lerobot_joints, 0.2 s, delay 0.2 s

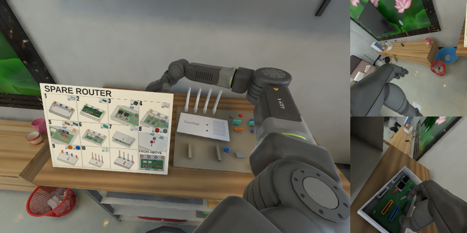R joints 96 63 -97 85 100 -46 -17, 573 -340 81, 1 0 -100, 83 56 1, 27, tips 15 18 124, 15 76 125, 6 44 74, -10 40 66, -21 39 59. L joints 85 104 -33 127 99 -94 37, 297 417 327, 0 0 -100, -98 -17 0, 96, tips 15 12 123, 21 -106 124, 4 -106 125, -13 -107 122, -28 -104 102. Torso joints 224. Base. Head -39 40. Camera 110 -54 533, 52 -48 -70, -63 -77 7
{"right_j1.pos": 95.5, "right_j2.pos": 62.9, "right_j3.pos": -97.0, "right_j4.pos": 85.1, "right_j5.pos": 99.9, "right_j6.pos": -45.9, "right_j7.pos": -16.5, "right_grip.pos": 29, "right_thumb_x.pos": 15.0, "right_thumb_y.pos": 17.6, "right_thumb_z.pos": 124.1, "right_index_x.pos": 15.5, "right_index_y.pos": 76.1, "right_index_z.pos": 125.5, "right_middle_x.pos": 6.3, "right_middle_y.pos": 43.8, "right_middle_z.pos": 73.9, "right_ring_x.pos": -9.6, "right_ring_y.pos": 40.1, "right_ring_z.pos": 66.3, "right_little_x.pos": -21.3, "right_little_y.pos": 38.8, "right_little_z.pos": 59.4, "left_j1.pos": 84.7, "left_j2.pos": 103.8, "left_j3.pos": -33.1, "left_j4.pos": 127.2, "left_j5.pos": 98.7, "left_j6.pos": -94.2, "left_j7.pos": 36.8, "left_grip.pos": 100, "left_thumb_x.pos": 15.1, "left_thumb_y.pos": 12.0, "left_thumb_z.pos": 123.1, "left_index_x.pos": 21.1, "left_index_y.pos": -105.7, "left_index_z.pos": 124.2, "left_middle_x.pos": 4.0, "left_middle_y.pos": -106.2, "left_middle_z.pos": 125.3, "left_ring_x.pos": -12.5, "left_ring_y.pos": -106.9, "left_ring_z.pos": 121.5, "left_little_x.pos": -28.1, "left_little_y.pos": -104.4, "left_little_z.pos": 102.2, "t1.pos": 223.7, "forward.pos": 0.0, "left.pos": 0.0, "turn_left.pos": 0.0, "pan.pos": -39.3, "tilt.pos": 40.1}

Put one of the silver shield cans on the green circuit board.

{"right_j1.pos": 92.9, "right_j2.pos": 82.2, "right_j3.pos": -94.8, "right_j4.pos": 100.2, "right_j5.pos": 105.2, "right_j6.pos": -48.3, "right_j7.pos": -29.6, "right_grip.pos": 29, "right_thumb_x.pos": 15.1, "right_thumb_y.pos": 17.6, "right_thumb_z.pos": 124.1, "right_index_x.pos": 15.5, "right_index_y.pos": 76.2, "right_index_z.pos": 125.5, "right_middle_x.pos": 6.2, "right_middle_y.pos": 43.7, "right_middle_z.pos": 73.6, "right_ring_x.pos": -9.7, "right_ring_y.pos": 40.3, "right_ring_z.pos": 65.6, "right_little_x.pos": -21.1, "right_little_y.pos": 38.6, "right_little_z.pos": 59.3, "left_j1.pos": 84.7, "left_j2.pos": 103.7, "left_j3.pos": -33.0, "left_j4.pos": 127.2, "left_j5.pos": 98.7, "left_j6.pos": -94.3, "left_j7.pos": 36.8, "left_grip.pos": 100, "left_thumb_x.pos": 15.1, "left_thumb_y.pos": 12.0, "left_thumb_z.pos": 123.1, "left_index_x.pos": 21.1, "left_index_y.pos": -105.7, "left_index_z.pos": 124.2, "left_middle_x.pos": 4.0, "left_middle_y.pos": -106.2, "left_middle_z.pos": 125.3, "left_ring_x.pos": -12.5, "left_ring_y.pos": -106.9, "left_ring_z.pos": 121.5, "left_little_x.pos": -28.1, "left_little_y.pos": -104.4, "left_little_z.pos": 102.2, "t1.pos": 223.3, "forward.pos": 0.0, "left.pos": 0.0, "turn_left.pos": 0.0, "pan.pos": -39.3, "tilt.pos": 40.1}
